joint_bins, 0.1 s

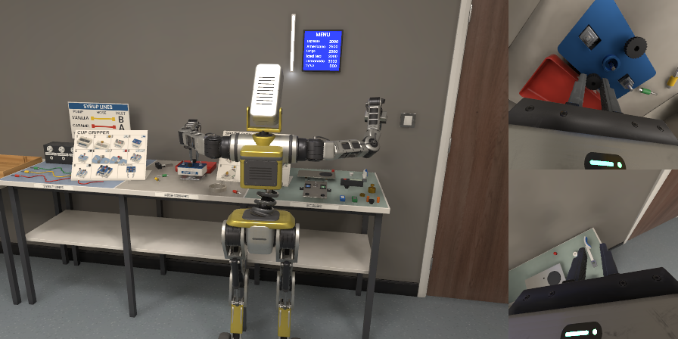R joints 78 62 -31 67 -127 87 8, 554 -586 1184, 65 -24 -72, -34 -94 0, 24. L joints 88 42 -83 39 -95 92 -154, 570 449 962, 0 1 -100, -49 87 0, 25. Torso joints 416. Base. Camera -1668 -116 1591, 95 9 -29, 9 -100 1

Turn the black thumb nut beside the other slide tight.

128 128 128 128 128 128 128 56 128 129 128 128 128 128 124 94 128 128 128 128
